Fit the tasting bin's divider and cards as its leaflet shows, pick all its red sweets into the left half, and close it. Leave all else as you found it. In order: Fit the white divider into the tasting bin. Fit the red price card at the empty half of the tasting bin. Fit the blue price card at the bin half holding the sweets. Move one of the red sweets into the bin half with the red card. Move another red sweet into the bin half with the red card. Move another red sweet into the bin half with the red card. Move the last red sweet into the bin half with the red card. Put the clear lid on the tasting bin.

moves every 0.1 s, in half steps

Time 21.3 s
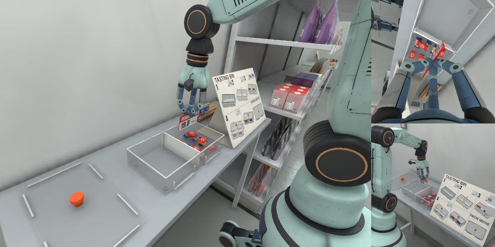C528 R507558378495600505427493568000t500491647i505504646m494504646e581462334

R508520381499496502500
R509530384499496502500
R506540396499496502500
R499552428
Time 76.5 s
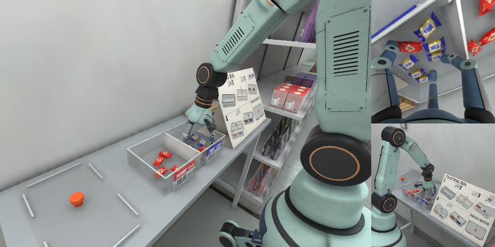C528 R512592388484599502402484515073t500418646i522513647m477513647e565466346

Rt500499500
hold
hold
hold
R500492500t500520501i500499500m501499500
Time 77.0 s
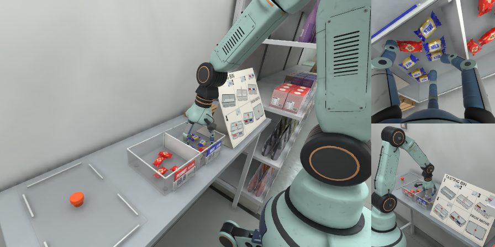C528 R512592388484599502402484515073t500418647i522513647m477513647e565466346

R500480500t500522500
R500468500t500520499
R500460500t500516499
R500458500t500515500
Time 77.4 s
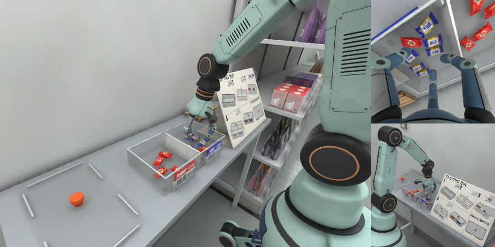C528 R512584388484599502403484515054t500446647i522512647m478512647e568465343

R500458500499498497500t500513500
R503462499501490491500t500512500
R508470498504482483500t500512500
R518480498505476477500t500512500
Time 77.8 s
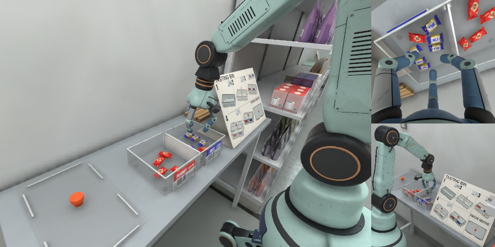C528 R514577388492600503400492506043t500462647i522512647m478512647e572464339

R528488497504470476500t500512500
R534500496504468476500t500502499i497498499m503499499
R537512495502468475500t500508497i487493495m513493495
R534520496500472478500t500503499i497499499m503498499
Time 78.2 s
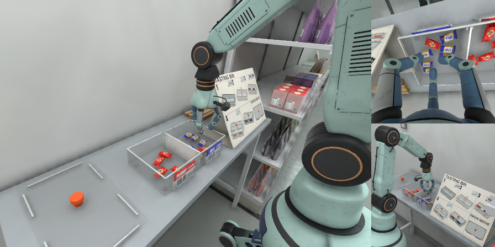C528 R522577387509599505402510483026t500472645i515509644m485509644e571464340

R528524497499474483500t500511498i491495496m509494496
R524520496499480487500t500501502i507504503m493504503
R514514497499488490500t500499501i503502501m497502501
R506508499t500498502i508504503m492505503
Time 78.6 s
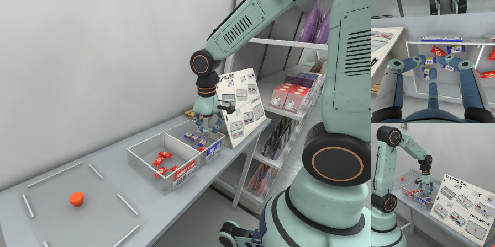C528 R526581387517598506406518471028t500475646i518510645m482510645e569465341

hold
R502500501500500500500i503502501
hold
R500500500
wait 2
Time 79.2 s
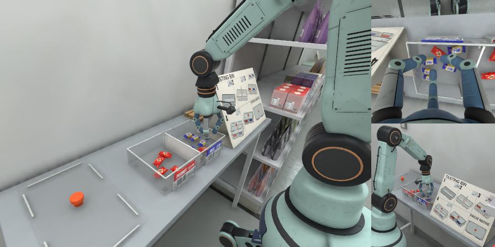C528 R526581387517598506406518471034t500475647i522513647m478512647e568465342

hold
R501520498498500506500t500499500
R501542498496500509500
R503552499497500508500
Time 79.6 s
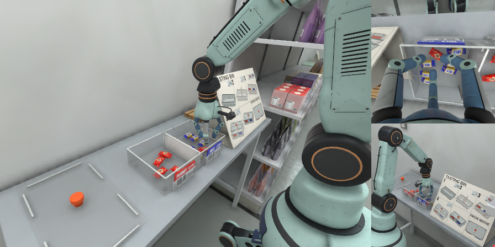C528 R526587387513599504406514470034t500474647i522513647m478512647e567465343

R503552499
R501540498
R500526500
R500520500
